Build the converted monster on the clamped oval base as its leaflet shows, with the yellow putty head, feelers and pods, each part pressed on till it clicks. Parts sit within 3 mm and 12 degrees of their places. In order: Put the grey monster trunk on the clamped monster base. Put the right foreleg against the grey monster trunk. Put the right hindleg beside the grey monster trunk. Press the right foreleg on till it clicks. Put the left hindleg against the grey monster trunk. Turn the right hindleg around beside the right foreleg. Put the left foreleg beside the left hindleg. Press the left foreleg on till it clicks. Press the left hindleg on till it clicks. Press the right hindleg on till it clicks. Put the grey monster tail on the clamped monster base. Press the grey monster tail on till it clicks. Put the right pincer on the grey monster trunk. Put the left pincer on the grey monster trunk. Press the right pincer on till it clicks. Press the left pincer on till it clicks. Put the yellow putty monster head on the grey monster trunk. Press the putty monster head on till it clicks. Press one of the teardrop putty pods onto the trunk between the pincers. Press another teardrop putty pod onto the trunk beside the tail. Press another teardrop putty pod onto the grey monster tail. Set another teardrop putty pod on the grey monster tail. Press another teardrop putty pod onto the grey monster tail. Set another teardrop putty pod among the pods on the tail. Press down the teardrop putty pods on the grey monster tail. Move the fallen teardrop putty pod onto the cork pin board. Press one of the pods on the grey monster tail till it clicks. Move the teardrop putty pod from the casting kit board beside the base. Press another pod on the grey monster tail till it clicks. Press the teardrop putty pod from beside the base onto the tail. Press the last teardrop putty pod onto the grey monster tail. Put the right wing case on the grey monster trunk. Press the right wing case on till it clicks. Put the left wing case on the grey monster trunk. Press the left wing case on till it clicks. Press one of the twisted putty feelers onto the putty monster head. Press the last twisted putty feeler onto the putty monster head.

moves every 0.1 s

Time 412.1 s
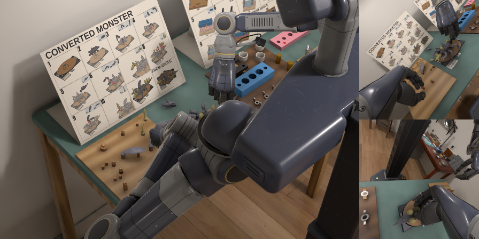C547 R539818566500600502493502400006t515536624i524557626m506558625r490541561l479540555e610748580 L499801501501600500539499408012t515466625i524440625m506440625r490460566l478461559e471764409

R500504499t502518494i498491497m500493497r500501497
R500505499t503519493i498490497m500492497l500501498
R500507499t503521492i498489496m500491497r500501498l500501498
R501509499r500501498
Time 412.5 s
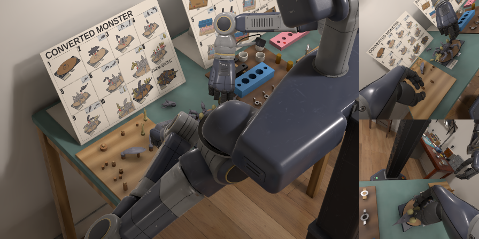C547 R539818566500600502493502400004t515537624i524555625m506557625r490542558l478542552e609749580 L500801501501600500539499408012t515466625i524440625m506440625r490460566l478461559e471764409

R501510499
Ri497491496
hold
R501502499
